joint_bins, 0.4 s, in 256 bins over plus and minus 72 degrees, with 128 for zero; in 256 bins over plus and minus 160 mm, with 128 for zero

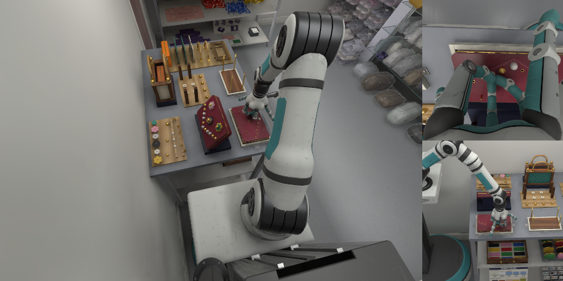R joints 19 41 104 0 35 -147, 556 -167 47, 1 -1 -100, -63 78 -1, 0, tips 0 -5 129, 104 -34 137, 7 7 133, -7 7 132, -107 -35 135. Torso joints 756. Base. Head -12 60. Camera 1 175 825, 49 -10 -86, -21 -98 0

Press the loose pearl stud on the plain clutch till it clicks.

128 122 130 128 132 129 20 128 119 130 130 127 127 133 135 129 123 135 130 123 126 123 128 128 128 128 128 128
